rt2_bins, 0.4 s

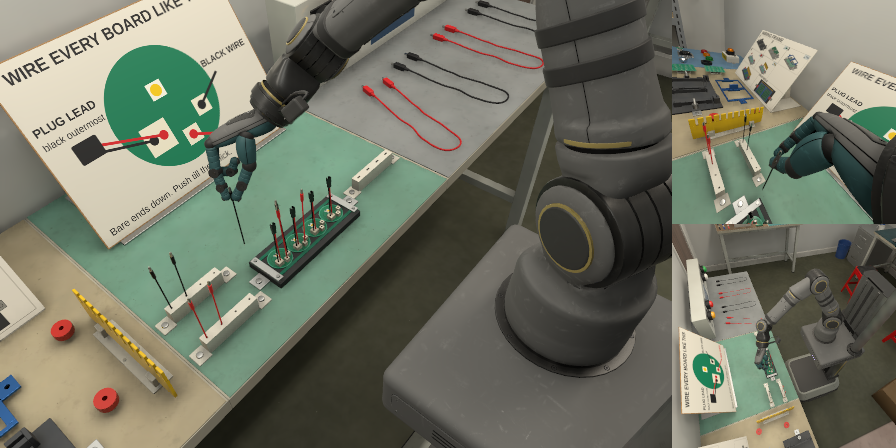R 474 126 156, -23 42 -88, 84 54 3, 0, tips 13 31 104, 14 45 106, 5 37 59. Base. Camera 18 404 635, 47 -49 -73, -75 -66 -4

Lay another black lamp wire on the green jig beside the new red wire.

0 109 83 122 127 121 128 255 128 128 128 128 128 128 128 128 128 128 128 128
